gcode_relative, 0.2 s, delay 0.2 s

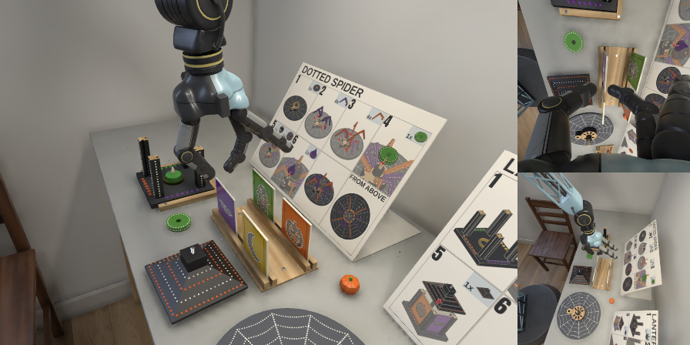R 713 52 162, 11 -5 -99, 91 -40 12, 17, tips 0 -24 175, 30 120 161, 0 17 176, -30 124 157. Base. Camera 316 -330 479, 69 51 -52, 61 -79 3

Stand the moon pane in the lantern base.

G91 G1 X-12.4 Y-35.7 Z-12.3 A0.0 B-0.6 C0.1 S23.9
M100 (ring) 0.0 0.4 -1.0
